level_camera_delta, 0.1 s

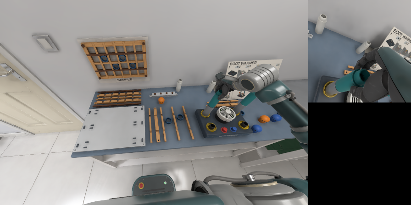R 350 409 380, -1 100 2, 26 -2 96, 31, tips 14 23 124, 24 68 125, 6 69 125, -10 43 56, -22 42 51. Base. Camera 667, 0 78 62, 100 0 0

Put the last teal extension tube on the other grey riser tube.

R500512499499500500486t505543481i496477492m499477491r500500500l500500500
